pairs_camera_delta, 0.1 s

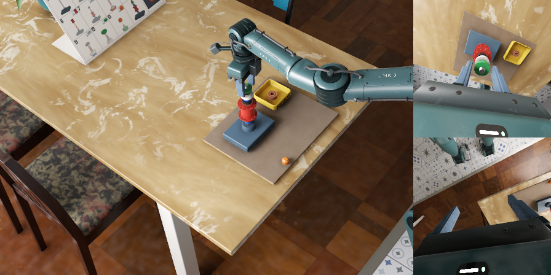R 617 -301 1723, 9 62 78, -79 52 -32, 110. L 115 -147 1850, 9 62 78, 55 -68 48, 43. Camera 1573, -9 -62 -78

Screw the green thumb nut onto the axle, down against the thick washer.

R: position x=+0 y=+0 z=+0 | L: position x=+0 y=+0 z=+0 rotation rx=-2.4 ry=-15.9 rz=-19.8
